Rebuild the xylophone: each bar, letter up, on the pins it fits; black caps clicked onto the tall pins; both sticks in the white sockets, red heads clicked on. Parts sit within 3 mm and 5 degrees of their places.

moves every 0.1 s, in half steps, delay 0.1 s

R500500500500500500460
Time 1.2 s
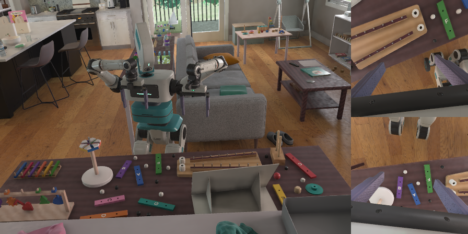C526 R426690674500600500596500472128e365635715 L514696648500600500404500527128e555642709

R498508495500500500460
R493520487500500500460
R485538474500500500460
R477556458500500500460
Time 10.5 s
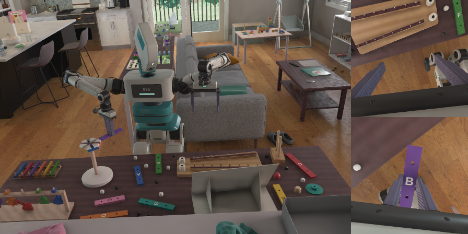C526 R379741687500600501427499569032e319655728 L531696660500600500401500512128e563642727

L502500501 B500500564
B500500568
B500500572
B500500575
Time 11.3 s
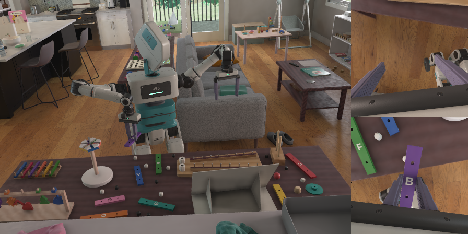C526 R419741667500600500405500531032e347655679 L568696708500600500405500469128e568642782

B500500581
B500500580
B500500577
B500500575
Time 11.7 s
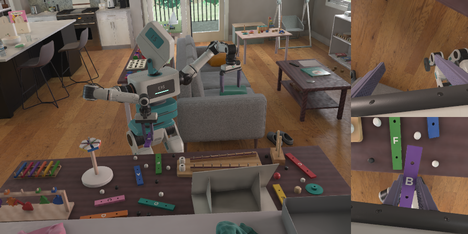C526 R444741664500600500400500506032e372655657 L578696741500600500416500446128e560642813

B500500572
B500500568
B500500563
B500500558
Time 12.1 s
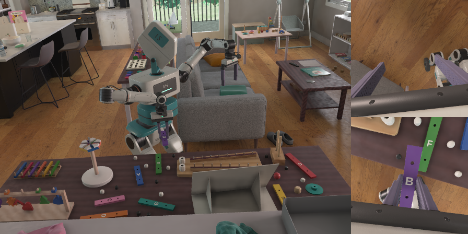C526 R467741667500600500401500484032e398655644 L580696772500600500430500429128e546642837

L501500498 B500500553
B500500547
B500500540
B500500532
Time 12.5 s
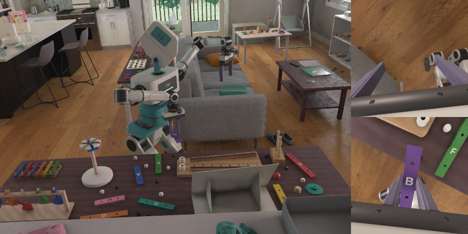C526 R483741672500600500405500467032e419655638 L577696794500600500443500418128e533642853

B500500525
B500500518
R498500499 L501500498 B500500511
B501500504
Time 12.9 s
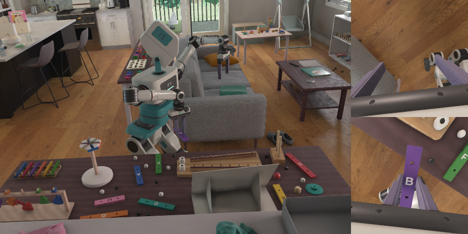C526 R491741676500600500408500460032e429655636 L575696805500600500450500413128e525642860

B507500500
B518500499
B530500500
L504502497 B539500500
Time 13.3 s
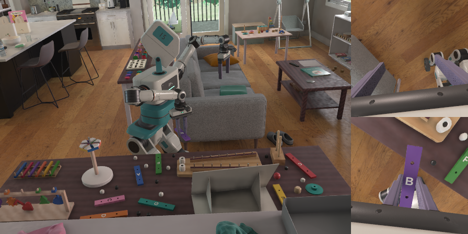C526 R494741675501600500409501459032e433655635 L577696804500600500450500413128e528642859

R501500498 B548500500
B555500500
B560500500
B563500500
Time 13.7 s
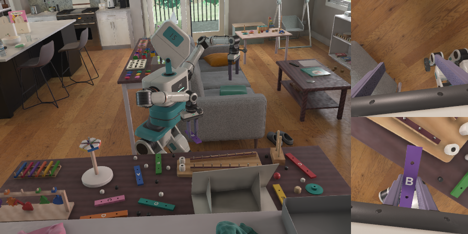C526 R512741664500600500409500459032e450655624 L595696794500600500450500413128e546642849

B564500500
B563500499
B561500499
B556500500
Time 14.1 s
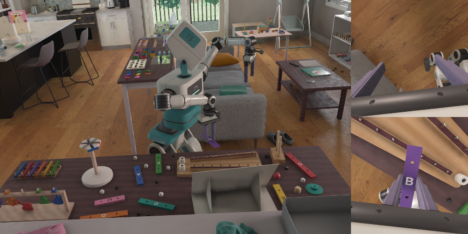C526 R537741650500600500409500459032e475655610 L620696779500600500450500413128e571642834

B550500500
B542500500
B533500500
B522500500
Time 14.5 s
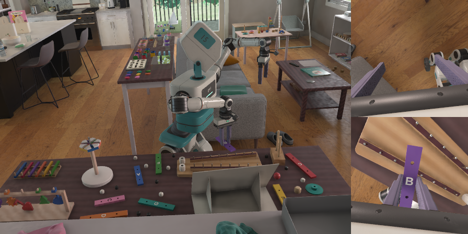C526 R557741638500600500409500459032e495655599 L640696768500600500450500413128e591642823

B511500500
B503500496
B500500485
B499500469
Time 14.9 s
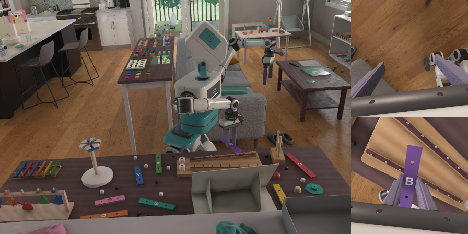C526 R562741635500600500408500460032e500655596 L646696764500600500450500413128e597642819

R501500498500502500500 L499500497 B500500454
R498500499 L499500497 B501500443
B501500436
L501500498 B500500433
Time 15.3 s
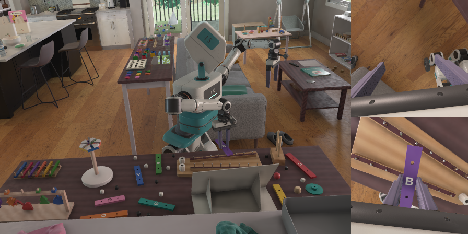C526 R549741630500600500404500473032e483655599 L649696747500600500439500421128e608642808

B500500434
B500500440
B500500450
B500500464
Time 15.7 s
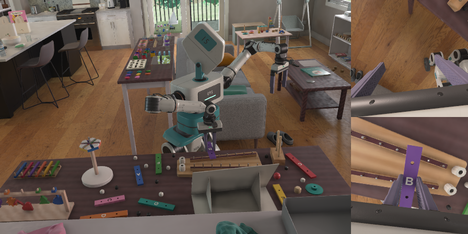C526 R529741625500600500400500493032e458656608 L651696719500600500424500435128e623642787

B500500479
L501500503
R502500501
L501500503
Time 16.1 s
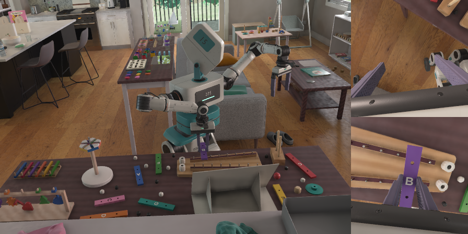C526 R522741624500600500400500500032e449656612 L650696709500600500420500440128e627642779

hold
hold
R496508498
R493518496e494518494
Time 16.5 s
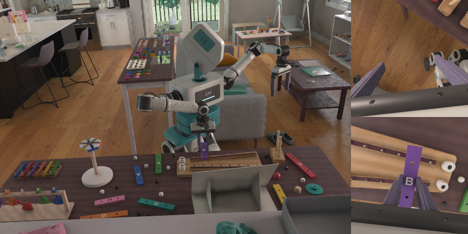C526 R522741624500600500400500500032e450655612 L650696709500600500420500440128e627642779

R490532497500502500500e492534489
R490540497
R493534496500502500500
R496524498
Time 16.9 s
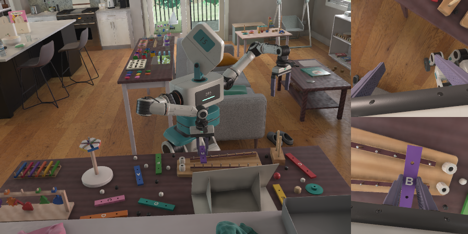C526 R520747623500600500400500501032e449661610 L650696709500600500420500440128e627642779

R500512500
hold
hold
R500510500
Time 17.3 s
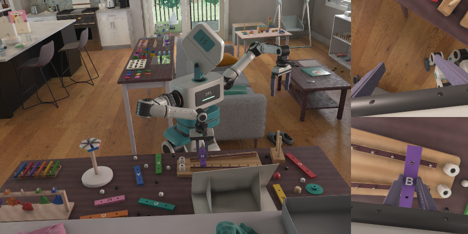C526 R520751623500600500400500501032e449662610 L650696709500600500420500440128e627642779

R500520500e504518493
R500526500e503528490
R501526498500502500500e502522492
R500524500
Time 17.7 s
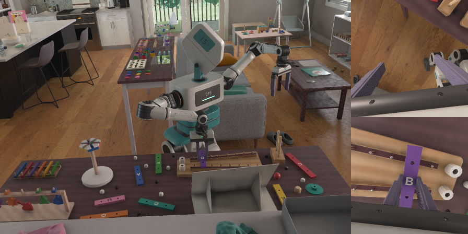C526 R520754623500600500400500502032e449666608 L650696709500600500420500440128e627642779

R500522500
R500514500
hold
hold
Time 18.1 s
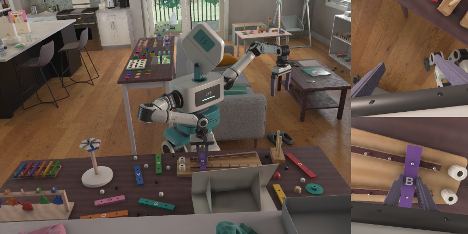C526 R520759623500600500400500502032e450668607 L650696709500600500420500440128e627642779

R500502500500500500510
R500502500500500500505
hold
hold
hold
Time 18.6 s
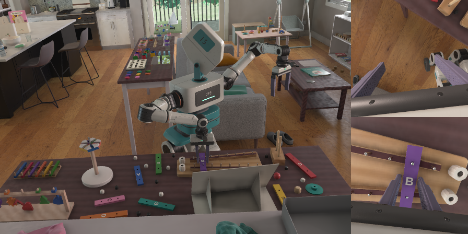C526 R520759623500600500400500502042e450668607 L650696709500600500420500440128e627642779

hold
R500496500
R500482500
R498464499500498500500
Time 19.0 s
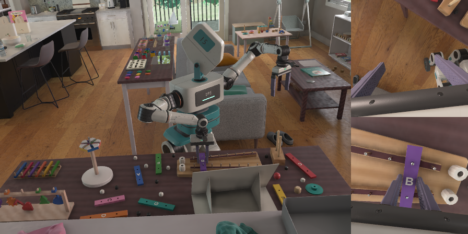C526 R520759623500600500400500502037e450668607 L650696709500600500420500440128e627642779

R493440496501492503500
R483424489499482506518
R461434475500474509500
R438454460502468510500
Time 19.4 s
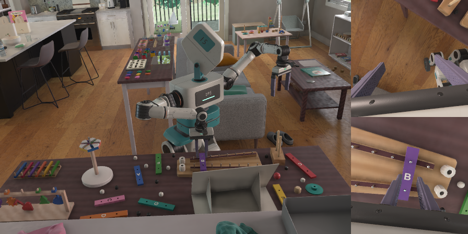C526 R518746622498600500400498495037e447664610 L650696709500600500420500440128e627642779

R422474447503466511500e439518524
R414488440501466512500e437524528
R410498438501468512500
R409504437501468512500
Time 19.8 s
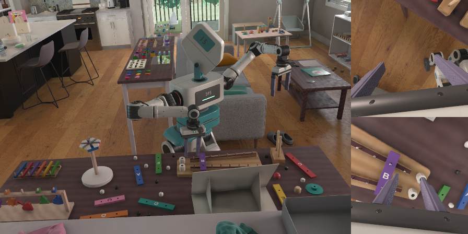C526 R502739611491600500405491470055e433668615 L650696709500600500420500440128e627642779

R407506437502470513500
R407506437503470511500
R409506437503470511500
R409508437502470513500
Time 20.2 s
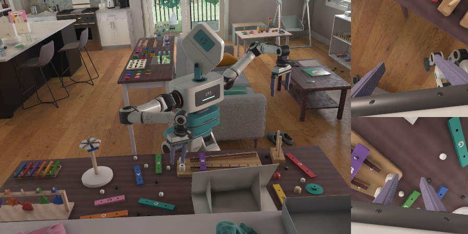C526 R482740597484599499415486448055e422678622 L650696709500600500420500440128e627642779

R408508435502470513500
R408506435503470511500
R407506437505470512500
R407506437504470514500
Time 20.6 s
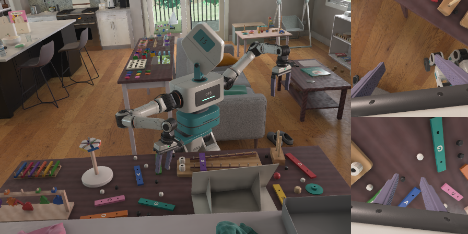C526 R462741583477597498431483430055e416684627 L650696709500600500420500440128e627642779

R408504435504472514500
R408506435507472513500
R410506436507470513500
R410504436507470513500
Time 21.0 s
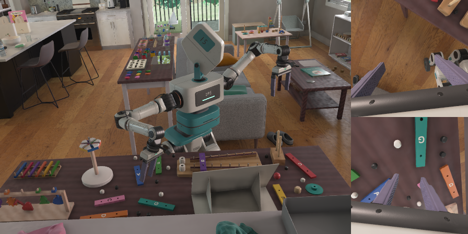C526 R441743570470595498449482416055e414686629 L650696709500600500420500440128e627642779

R409504433505470512500
R407506432505470512500
R408506435507470513500
R409506433509472514500
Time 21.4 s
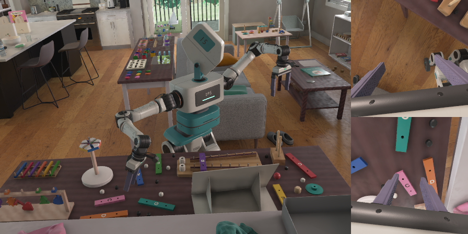C526 R421744556463593497471485406055e416685627 L650696709500600500420500440128e627642779

R410514436510470515500
R413522438513468514500
R426534444511468513500
R442544455509470514500
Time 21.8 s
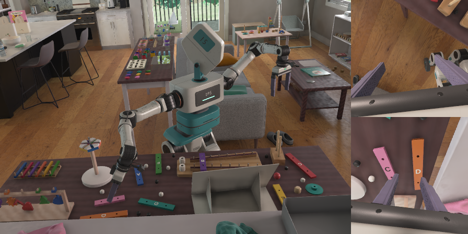C526 R401747543456590497494494400055e424682619 L650696709500600500420500440128e627642779

R463544471507478513500
R484536483505484507500
R496520491
R499506497
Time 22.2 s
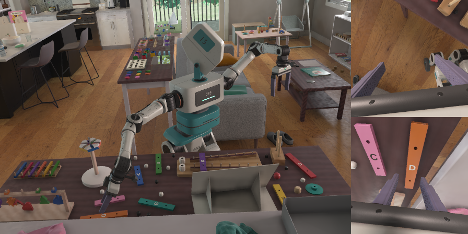C526 R393756536451587495511501401055e432685614 L650696709500600500420500440128e627642779

hold
hold
hold
hold
R501512498
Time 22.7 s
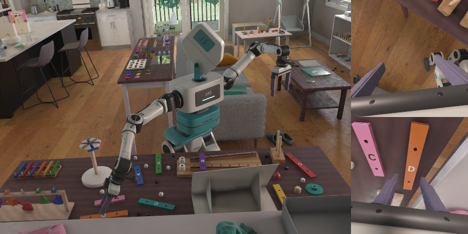C526 R393757536451587494512500401055e431685614 L650696709500600500420500440128e627642779

R500526496
R500536496
R501542498
R500536500
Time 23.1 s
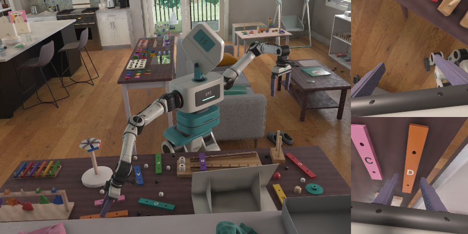C526 R393762535450587494512500401055e434688612 L650696709500600500420500440128e627642779

R501526498
R500512500
hold
hold
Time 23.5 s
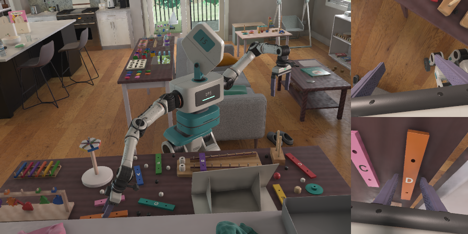C526 R393768535450587494512500401055e436690611 L650696709500600500420500440128e627642779

R500500500
R500500500500500500460
R500500500500500500460
R500500500500500500460
R500500500500500500460
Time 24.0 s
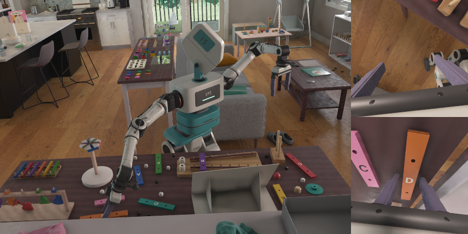C526 R393768535451587494512500401043e435690611 L650696709500600500420500440128e627642779

R500500500500500500490
R500500500500500500490
R500498500500500500490
R500484500
R500464500500502500500
